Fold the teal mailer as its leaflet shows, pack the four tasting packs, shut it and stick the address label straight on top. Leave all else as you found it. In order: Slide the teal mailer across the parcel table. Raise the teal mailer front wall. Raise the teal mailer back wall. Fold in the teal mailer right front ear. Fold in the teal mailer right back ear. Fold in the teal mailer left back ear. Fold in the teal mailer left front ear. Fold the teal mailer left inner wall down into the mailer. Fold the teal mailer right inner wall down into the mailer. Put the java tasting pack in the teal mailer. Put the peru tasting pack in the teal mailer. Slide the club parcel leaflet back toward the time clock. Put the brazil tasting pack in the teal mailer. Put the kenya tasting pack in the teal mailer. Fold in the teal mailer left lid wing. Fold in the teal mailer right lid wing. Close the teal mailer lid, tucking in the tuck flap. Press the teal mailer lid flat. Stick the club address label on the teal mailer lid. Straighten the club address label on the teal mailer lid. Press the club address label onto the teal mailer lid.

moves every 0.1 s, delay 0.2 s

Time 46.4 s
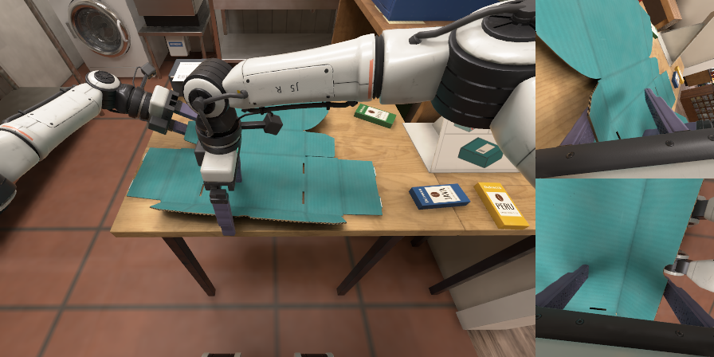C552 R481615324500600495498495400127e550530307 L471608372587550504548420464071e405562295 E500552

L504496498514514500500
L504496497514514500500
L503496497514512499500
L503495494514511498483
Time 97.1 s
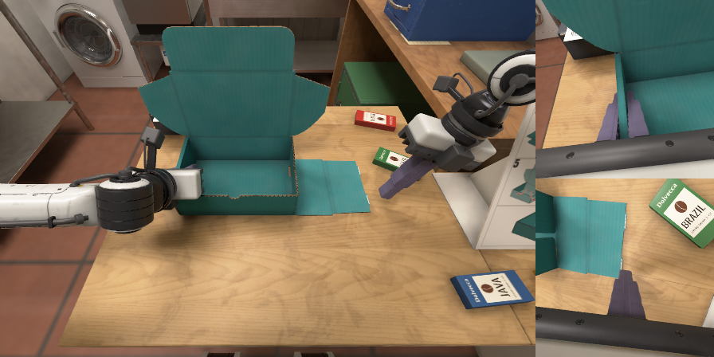C552 R560607326471596501596529496000e625522269 L453613348500565576600500500009e382552280 E500552

R499514500e501510502 L500496502489500501500
R500506500 L500496502489500501500
L500497501492499500500
R500500500
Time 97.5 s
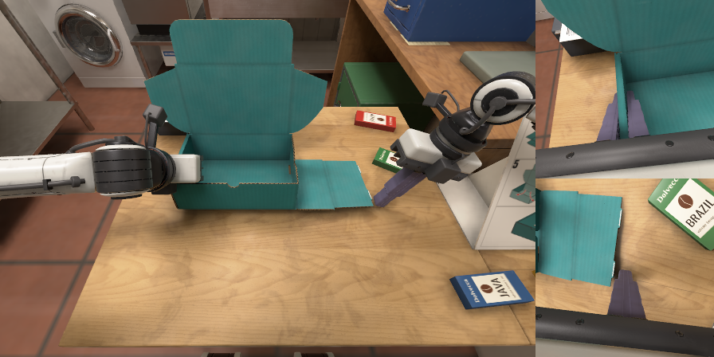C552 R560615326471596500596529496000e625526271 L454612349500576566600500500009e383548282 E500552

R495501500500500501500
R487501500500500502500e498504504
R481500501500500503500 L500501500502500501500
R479500501500500503500 L500502499506500501500e498504498
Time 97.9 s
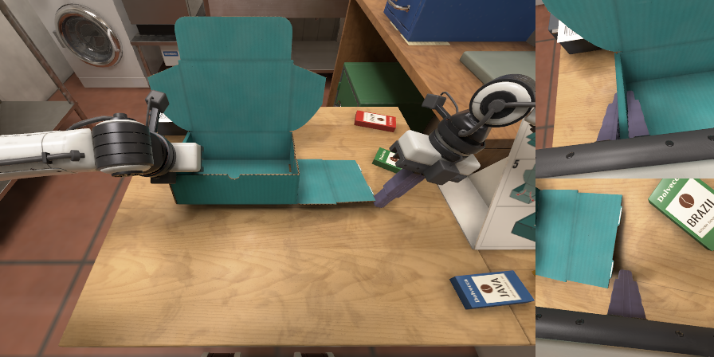C552 R559615326471596501596529496000e625527271 L454611349500580560600500501009e384546284 E500552

R478493502500500505530 L502504498510500500500
R477480505501499508500 L506505496510500499500
R476471509501499509540 L509505495509500499500
R477472512500499509540 L510505495508500498500
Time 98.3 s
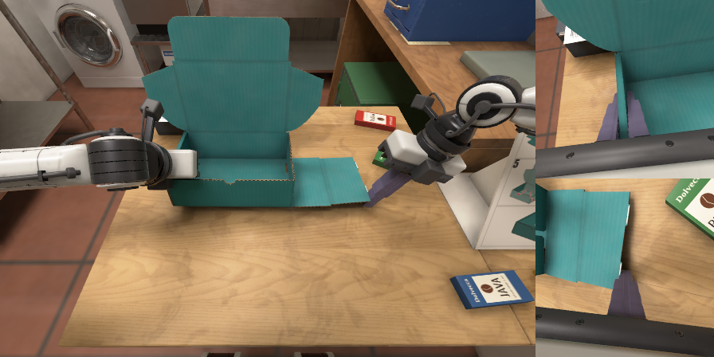C552 R553614326467595501594533495000e623527273 L451611350499574568600501500009e382548281 E500552

R480475513500499509540 L505502498507500499500
R478476512500500511540 L504500498
R474480511501500514525 L505500498502503500500
R470485509501500516500
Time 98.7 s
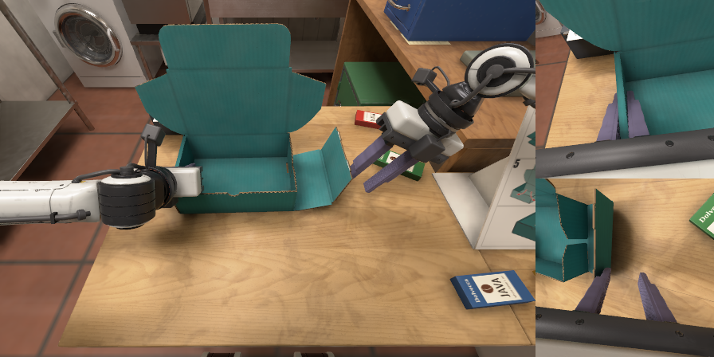C552 R544602330455589501589545496058e622527274 L452613349497565576600500503009e383553281 E500552

R468490505500501515500e498507504
R466493503500501513500 Le498497499
R465495502501500510494
R466498501501501507500
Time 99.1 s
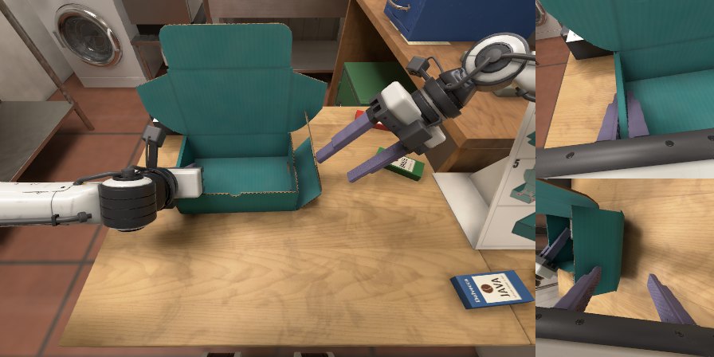C552 R531595334437578501578563497083e621529277 L453613348498564577600500502009e383553281 E500552

R468501500500501504486
R471504501500500501500
R476509501500500495500
R482511501500500488500
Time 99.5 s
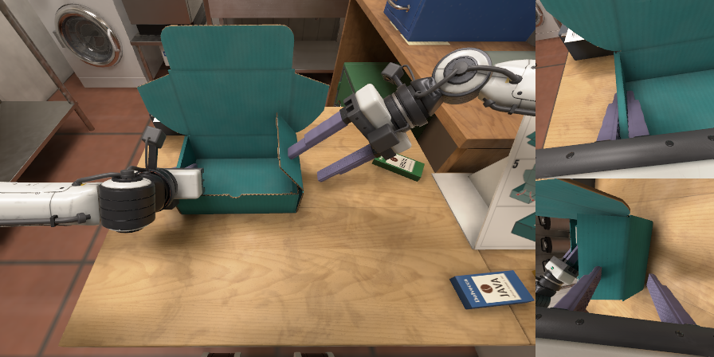C552 R516594334429570502570571497073e617532282 L453613348499564577600500501009e383552281 E500552

R489508500500500488500
R496505500500500493500
hold
hold
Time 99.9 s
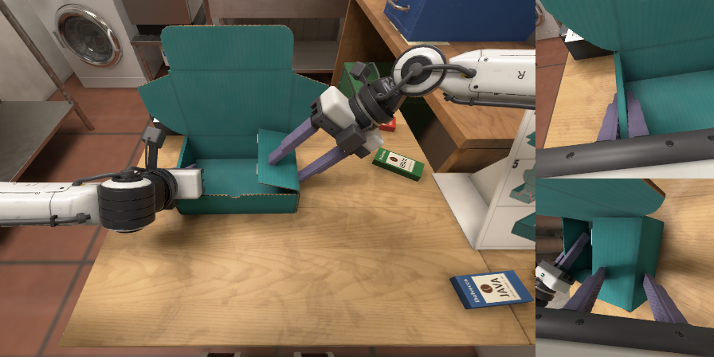C552 R508598335438578502578562497069e608527290 L453613348499564577600500501009e383552281 E500552

R499505500499500493497e487487507
R498510499499500485493
R498511500500500482500
R499510500500500482496
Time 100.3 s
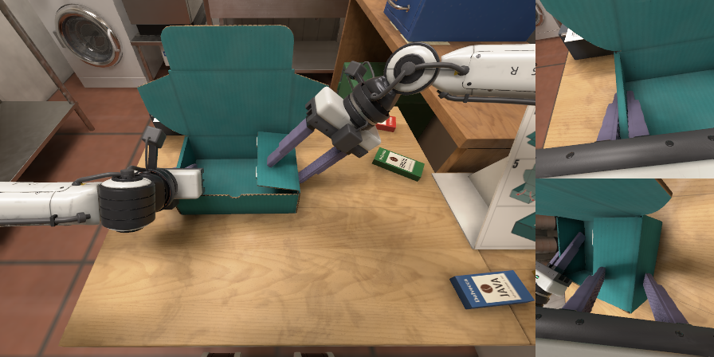C552 R508599334442582501582558496069e605524291 L453613348499564577600500501009e382552281 E500552

R500510500500500484500
R501510500500500487495
R502509500499500490500
R502508500499500492494
